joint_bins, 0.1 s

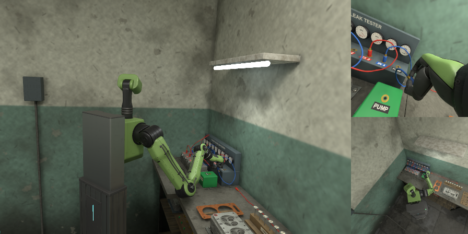R joints 14 30 118 -88 53, 550 -348 933, 34 -1 -94, 68 -69 25, 2, tips 18 35 106, 18 57 108, 7 46 62, -10 44 55. Torso joints 666. Base. Camera -807 -961 1513, 80 58 -16, 59 -80 5

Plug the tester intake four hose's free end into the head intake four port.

128 128 128 128 128 1 128 128 128 128 128 128 128 128 128 128 128 128 128 128 128 134
